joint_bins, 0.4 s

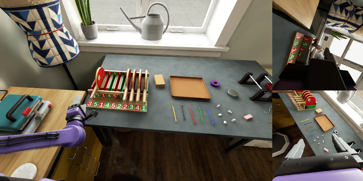R joints 142 105 67 94 90 104 -113, 446 -492 321, 53 60 -60, 85 -33 41, 94. L joints 94 91 47 143 -53 94 0, 451 374 129, 89 40 -22, 14 21 97, 50. Torso joints 783. Camera 128 16 638, 67 13 -73, 20 -98 0

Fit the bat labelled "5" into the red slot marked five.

128 128 128 128 128 128 128 255 116 123 114 102 65 96 166 123 128
